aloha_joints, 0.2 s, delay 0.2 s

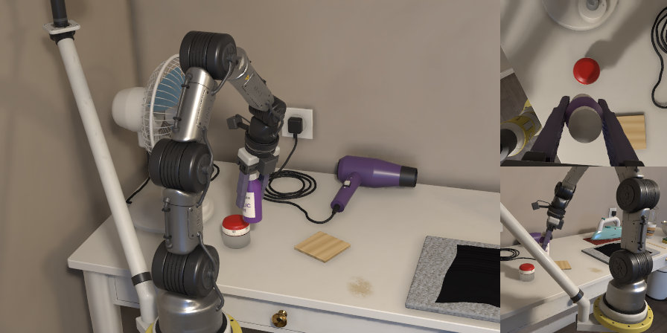R joints -35 5 25 104 24 40 100, 286 279 141, -4 30 -95, 99 12 0, 41. Camera -479 -1092 981, 44 78 -44, 86 -51 -5
[-0.613, 0.086, 0.435, 1.816, 0.421, 0.705, 1.751, 0.51]

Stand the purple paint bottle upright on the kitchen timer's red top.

[-0.712, 0.197, 0.407, 1.688, 0.419, 0.756, 1.719, 0.46]
